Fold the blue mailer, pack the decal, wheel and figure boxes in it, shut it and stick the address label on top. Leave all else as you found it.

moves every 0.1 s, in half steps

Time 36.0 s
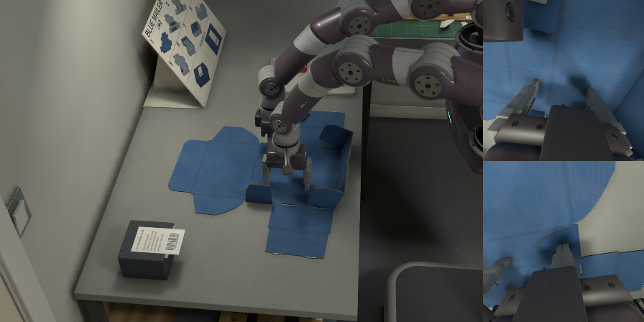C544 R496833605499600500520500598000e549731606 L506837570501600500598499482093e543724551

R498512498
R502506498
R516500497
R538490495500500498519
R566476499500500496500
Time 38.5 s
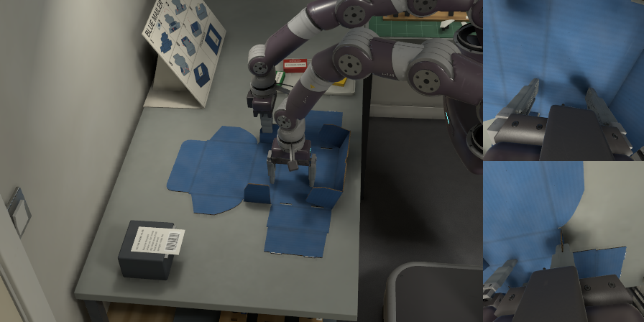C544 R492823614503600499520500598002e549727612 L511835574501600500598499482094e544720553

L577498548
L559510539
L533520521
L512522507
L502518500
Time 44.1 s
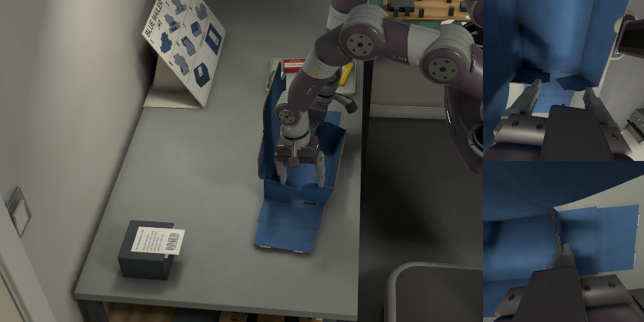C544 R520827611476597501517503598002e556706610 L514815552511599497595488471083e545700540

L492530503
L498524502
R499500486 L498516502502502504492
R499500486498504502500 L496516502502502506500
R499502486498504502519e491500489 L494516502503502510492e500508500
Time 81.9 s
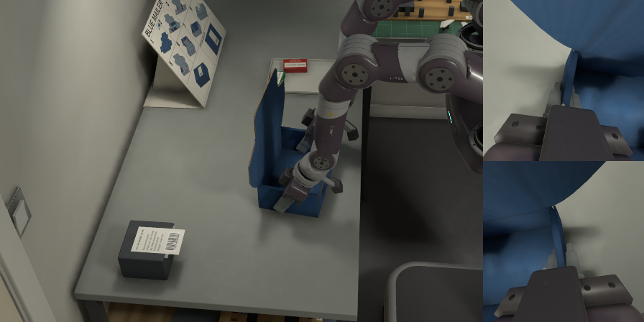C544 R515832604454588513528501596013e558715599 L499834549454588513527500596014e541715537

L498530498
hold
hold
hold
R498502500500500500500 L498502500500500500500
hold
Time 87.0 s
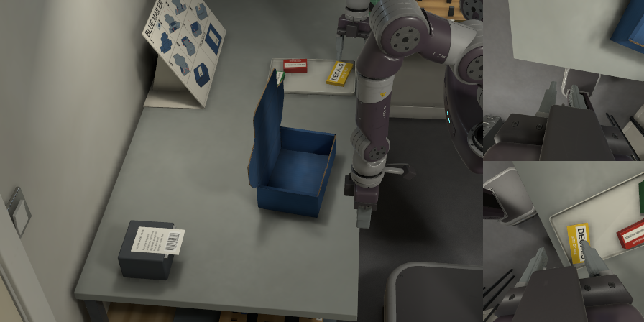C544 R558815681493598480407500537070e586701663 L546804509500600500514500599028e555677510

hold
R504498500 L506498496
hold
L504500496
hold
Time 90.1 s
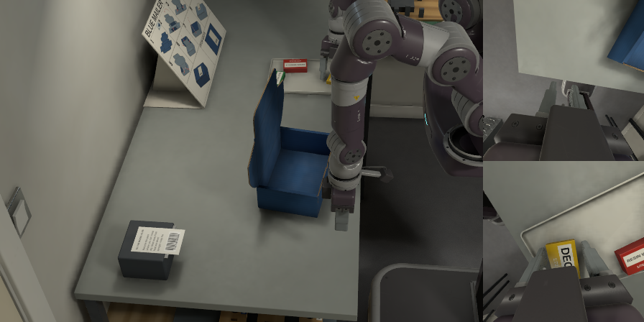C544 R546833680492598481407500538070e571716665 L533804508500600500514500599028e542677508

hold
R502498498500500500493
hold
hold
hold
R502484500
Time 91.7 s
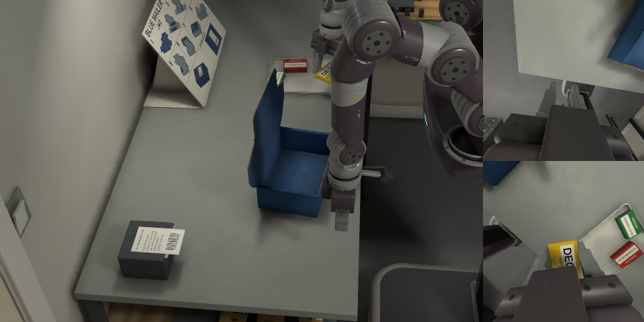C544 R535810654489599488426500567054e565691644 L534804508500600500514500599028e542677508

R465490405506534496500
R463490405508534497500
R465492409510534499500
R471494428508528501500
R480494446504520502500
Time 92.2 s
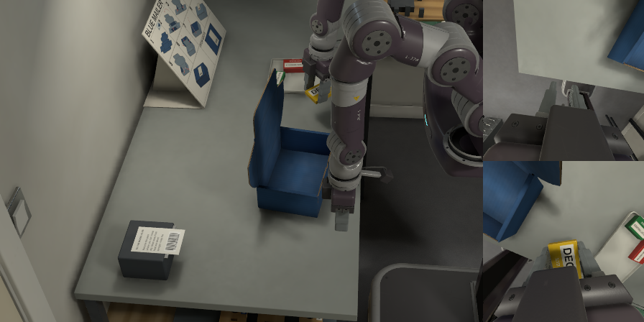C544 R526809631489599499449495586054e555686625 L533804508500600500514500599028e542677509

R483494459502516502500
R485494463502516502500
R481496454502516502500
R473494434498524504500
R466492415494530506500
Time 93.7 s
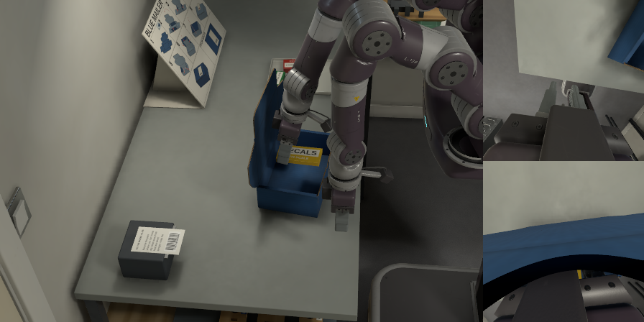C544 R502809571481598506525499597054e548695581 L533804507500600500514500599028e542677509

R490596473498508502500
R499596492
R502578500
R504554502
R504530504500500502500
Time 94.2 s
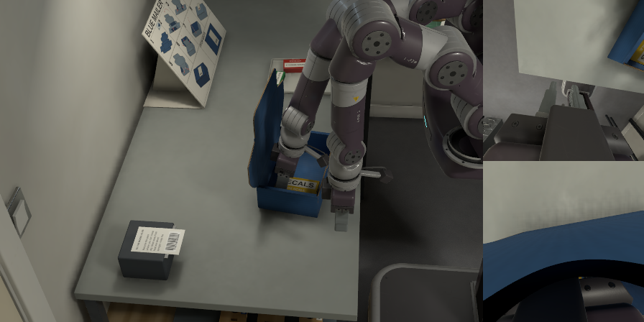C544 R501831567481598506528499596054e543714577 L533804507500600500514500599028e543677509

R502516504500500502511
hold
hold
hold
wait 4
R504498502
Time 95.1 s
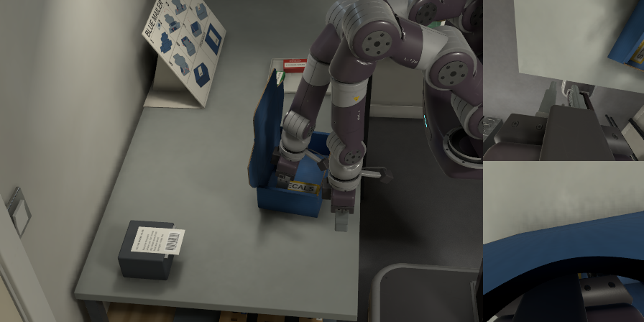C544 R500833567480598506528500596065e543716577 L533804507500600500514500599028e543677508

R504498504
hold
hold
R502452502
R502408502500500500504
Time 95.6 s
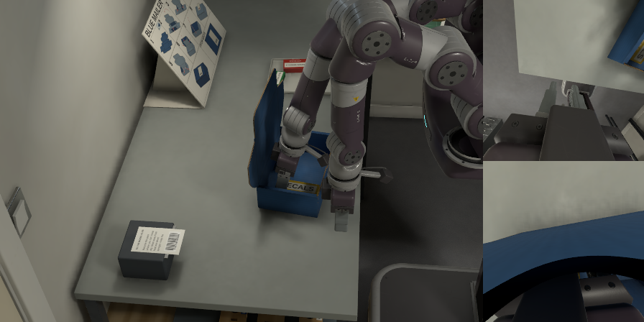C544 R500827568480598506528500596065e543713577 L533804507500600500514500599028e543677508

R507388513
R518396527500502500500
R530418552494512498500
R543448573490524495504
R547472588488530493500
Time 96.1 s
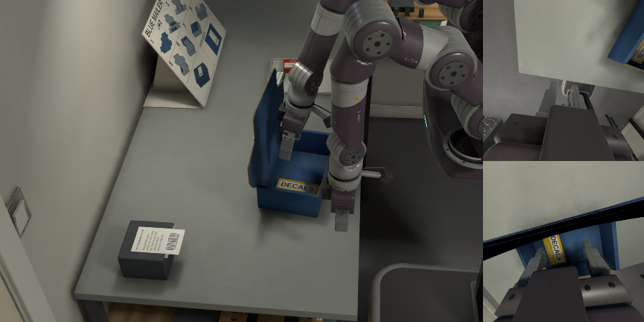C544 R507806580482598503538504592073e549690586 L533804507500600500514500599028e543677508

R551486592488528493500
R553494594490526495500
R555494594492528495504
R555494592496528496500
R553496592498528496500
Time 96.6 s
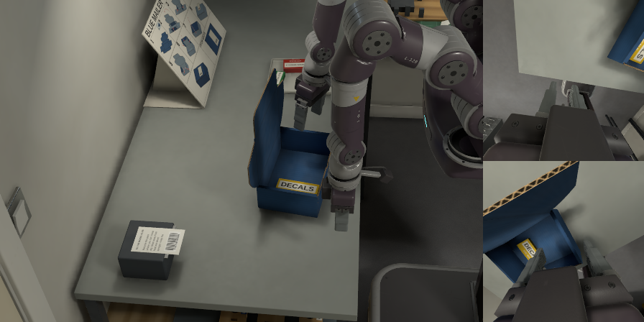C544 R521805603486599500560509580077e550683603 L533804508500600500514500599028e543677508

R551496594500528496500
R551496594500528496504
R549494596500528496500e529494566
R545496600502528496500
R530498603500530496500
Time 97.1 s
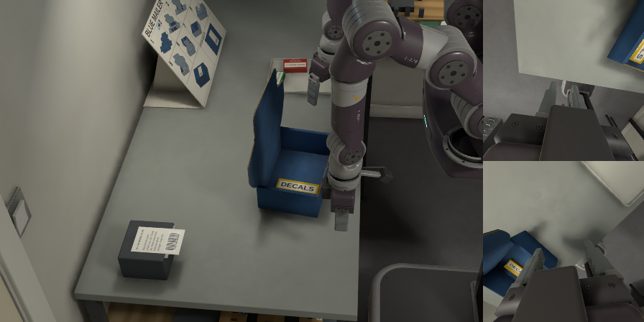C544 R533805628489599503578507562081e555681620 L533804508500600500514500599028e543677508

R516502606500530494503e506506575
R498506606500530494500e498514574
R484510607498528496500e501522570
R476514604498528496500e503532564
R470514602498528498504e501538560
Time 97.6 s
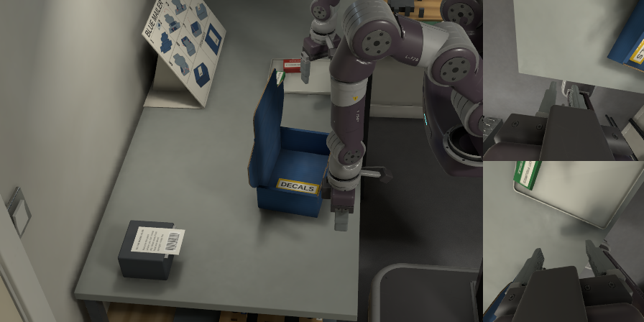C544 R531808655495600503592504539088e556685639 L533804508500600500514500599028e542677508

R470516600498528498500e500542556
R468516600496526498500e500548556
R466516600498526498500
R468516598498526498503
R468516598500528498500
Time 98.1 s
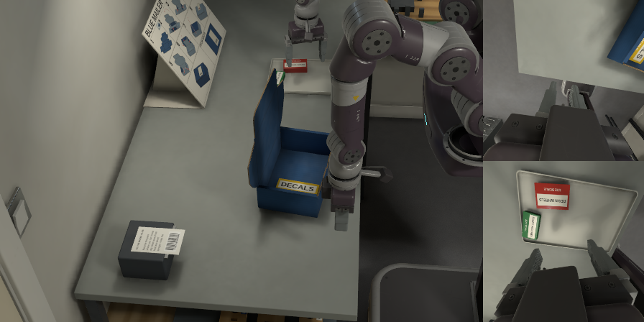C544 R522812680498600500599502516091e556698653 L533804508500600500514500599028e543677508

R469516596500528498500
R469516594500526496500
R471514590500524496500
R481508561502516498500
R492504527502508500500
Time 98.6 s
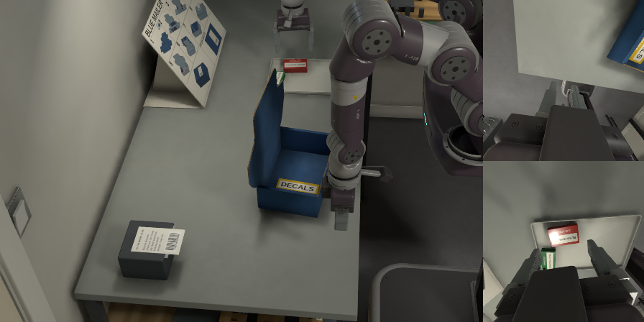C544 R516816701501600499600499497091e556718662 L533804508500600499514501599028e543677508

hold
hold
R500496500
hold
hold
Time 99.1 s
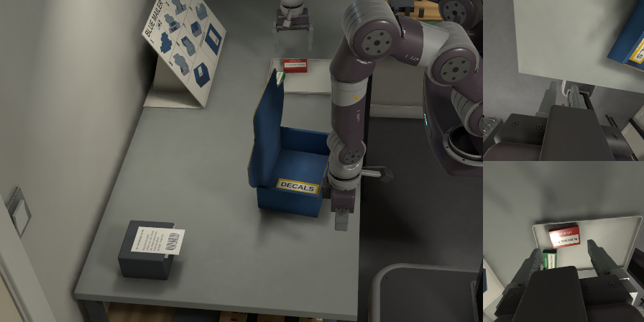C544 R515816701501600500600499496091e556719662 L533804508500600500514500599028e542677508

hold
hold
R502496496
R502496494
hold
hold
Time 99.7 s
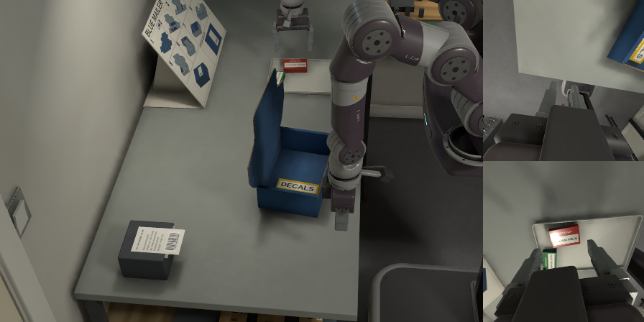C544 R515816701501600500600499496091e556719662 L533804508500600500514500599028e542677508

hold
R510534499
R516568499
R514576499
R508560501
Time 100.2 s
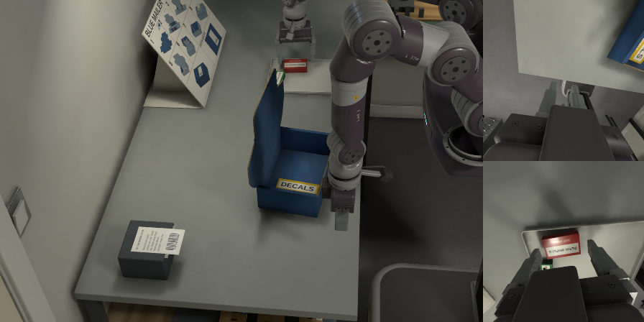C544 R517828701501600499600499496091e557728663 L533804508500600500514500599028e543677508

R504542498
R502524498
R500508498
hold
R502498498
R502498498500500500488
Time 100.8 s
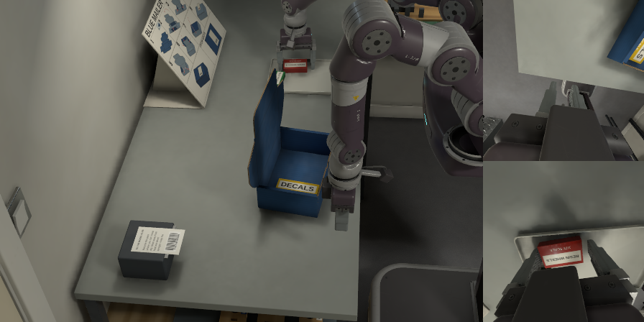C544 R517834701501600500600499496091e557734663 L533804508500600500514500599028e542677508

hold
hold
hold
R502496498500500502493
hold
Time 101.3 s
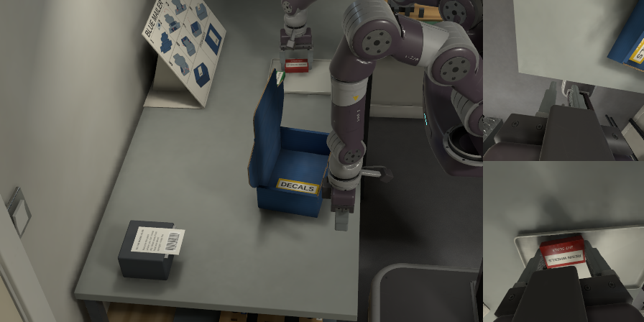C544 R517833701500600499600500496074e557734663 L533804508500600500514500599028e542677508

hold
hold
R502484498
R502464498
R503430492
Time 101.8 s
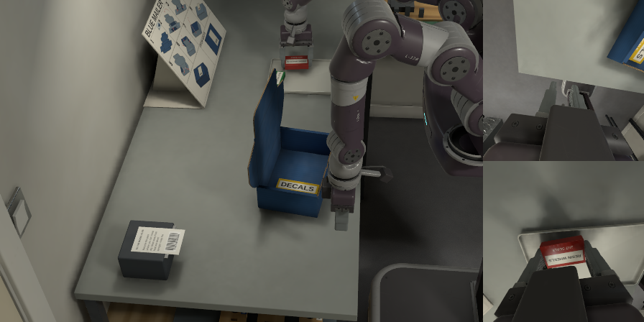C544 R518829701500600500600500496074e557730663 L533804508500600500514501599028e542677508

R506408480
R513406457500490498500
R521426433500478498500
R526450416500470500500
R529468404500468500500
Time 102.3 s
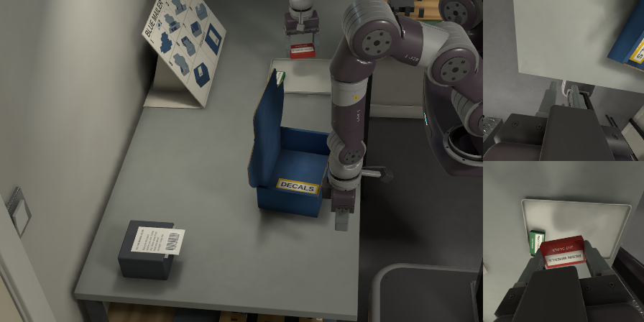C544 R522811686500600501599500512074e557704657 L534804508500600500514500599028e542677508

R530480400498468498500
R530484400498468498500
R532486400498468500500
R532484398498468500500
R532484398500468498500
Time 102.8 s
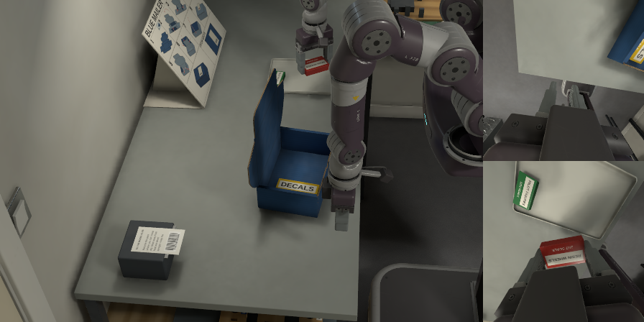C544 R529807660500600501592500540074e557689645 L534804508500600500514500599028e542677508

R530486400500468498500
R528488400498468500500
R522488397498468500500
R510488396498466500500e483478437 Le502500500
R498490398498466498500
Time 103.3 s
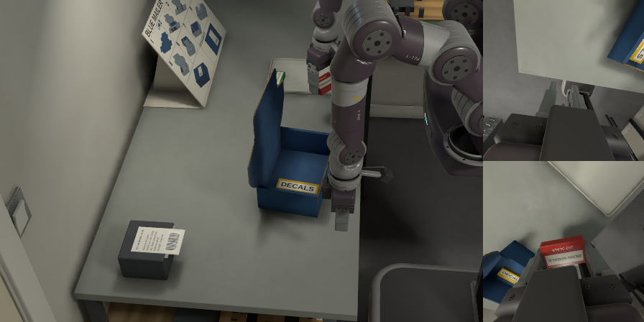C544 R534804634500600501576499565074e555681629 L534804508500600500514500599028e543677508

R481494400498466498500
R469496401498468500500
R459498405498468502500
R453498406498468500500
R451498408498468500500
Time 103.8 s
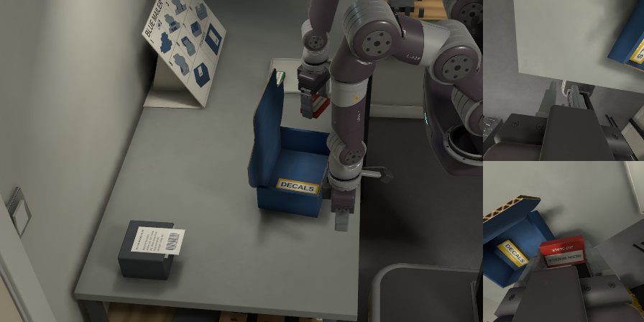C544 R524804610501600501554499584074e550682610 L534804508500600500514500599028e543677509

R451500408498466500500
R453508408498464502500
R454520414498466502500
R463548429498474500500
R472576446498484500500
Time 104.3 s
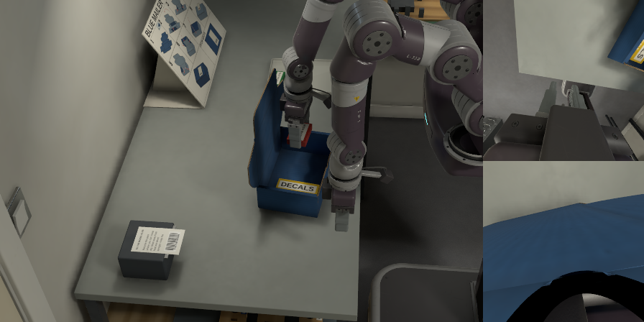C544 R513811589501600501530499595074e546690595 L534804507500600500514500599028e543677508

R484596469
R495602488
R500584498
R502560500
R502536500
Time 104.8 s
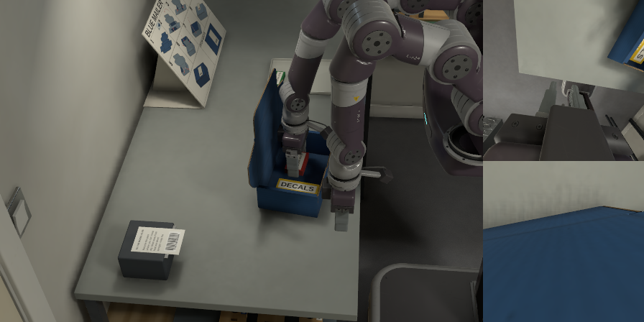C544 R511832586501600500528499596074e539710592 L533804508500600500514500599028e543677508

R502520500500500502512
hold
hold
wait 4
R502500502
R502500504
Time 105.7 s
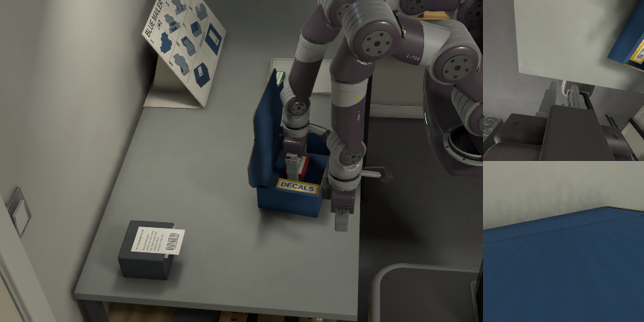C544 R511833586500600500528500596086e539713591 L533804507500600500514500599028e543677508

hold
hold
hold
R502454500
R502410502500500500494
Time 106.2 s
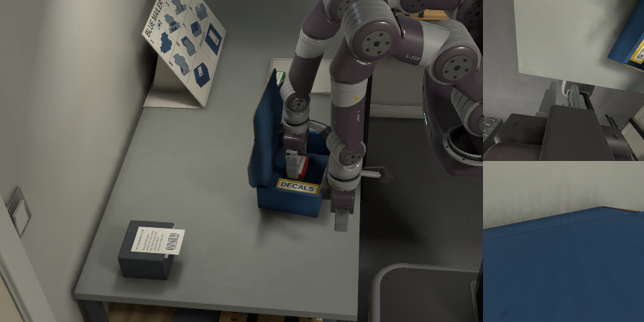C544 R511828586500600500528500596086e539710592 L533804507500600500514500599028e543677508

R507390511
R514398521500502500494
R525416542500514500500
R535440563500530498500
R542464577500538498500
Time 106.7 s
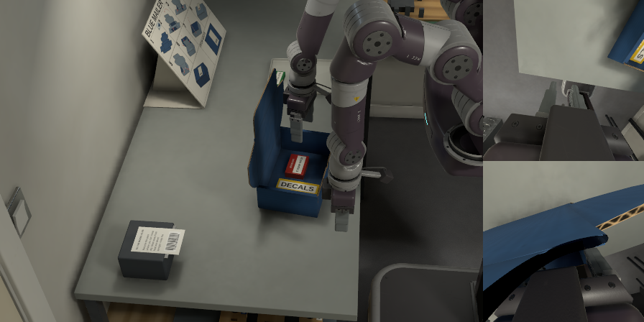C544 R516807596500600500541500591076e547688598 L533804507500600500514500599028e543677508

R548482584500540498495
R550490586500538498500
R551494588502538498500
R549494588502538500500
R547496590502540500494
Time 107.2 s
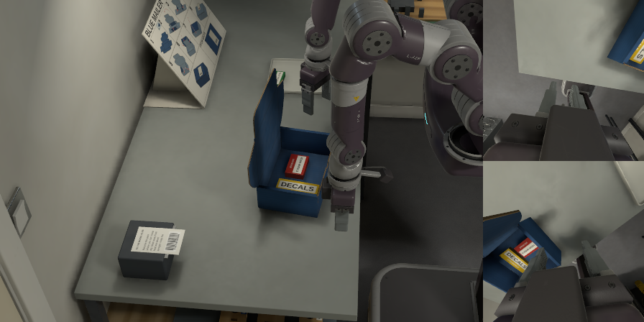C544 R528805618500600500570500572065e551682614 L533804508500600500514500599028e543677508

R539498591500540498500
R527502592500540498500
R505506595502542500500
R487510593502544500495
R469514588502542498500
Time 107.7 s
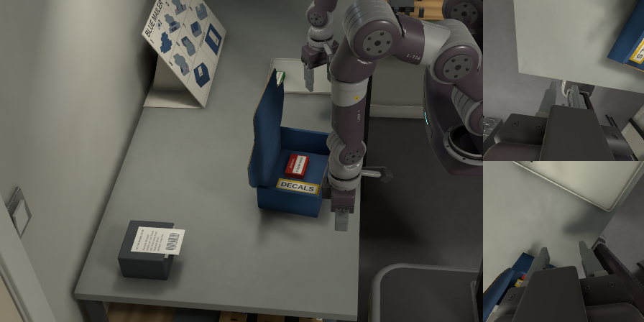C544 R530806642500600499591500541060e554684631 L533804508500600500514500599028e543677508

R455516585502540500500
R450518582502538500500
R448518582502538500495
R446518580502538500500
R446518580502538502500
